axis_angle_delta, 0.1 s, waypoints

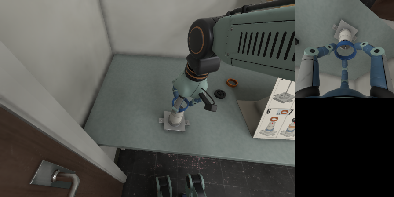R 328 64 974, 9 2 -100, 19 98 4, 53, tips 0 -32 146, 31 18 146, -31 18 146. Base. Camera 62 204 1365, 60 -4 -80, -8 -100 0

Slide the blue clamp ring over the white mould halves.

position: 0.0 0.0 -2.9; rotation: 0.04 0.63 0.77 0.4; gripper: 3.8; thumb: 0.0 0.9 -0.3; index: -1.4 -0.7 -0.4; middle: 1.5 -0.6 -0.5
base: 0.0 0.0 0.0
